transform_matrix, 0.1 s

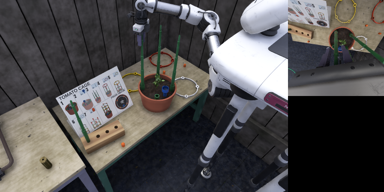R 758 45 524, 0 0 -100, 39 -92 0, 34. Base. Camera -2 678 1153, 51 -43 -74, -65 -76 0
matrix: 0.919 0.393 0.004 0.758 0.393 -0.919 0.000 0.045 0.004 0.002 -1.000 0.524; gripper: 0.034
base: 0.000 0.000 0.000

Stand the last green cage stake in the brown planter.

matrix: 0.919 0.394 0.008 0.757 0.394 -0.919 0.000 0.045 0.008 0.003 -1.000 0.526; gripper: 0.036
